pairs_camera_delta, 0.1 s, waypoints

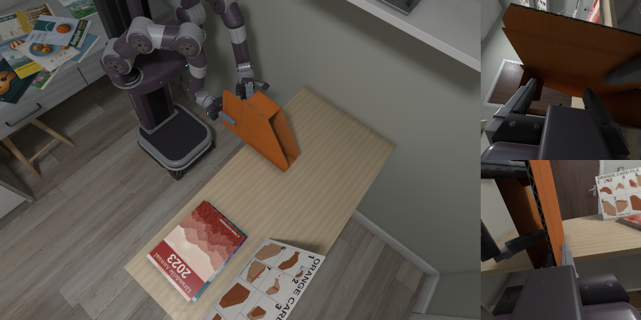R -26 -164 1128, 76 61 -24, -64 65 -40, 7. L 33 -205 1061, 6 89 -45, -9 45 89, 94. Base. Camera 1013, 9 -45 -89

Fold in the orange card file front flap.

R: position x=+0 y=+0 z=+2 rotation rx=-0.2 ry=-0.5 rz=+0.4 grip=-7 | L: position x=+5 y=+2 z=-5 rotation rx=+0.2 ry=-0.2 rz=-0.2 grip=+1 | base forward=+1 left=+0 turn_left=+0.0
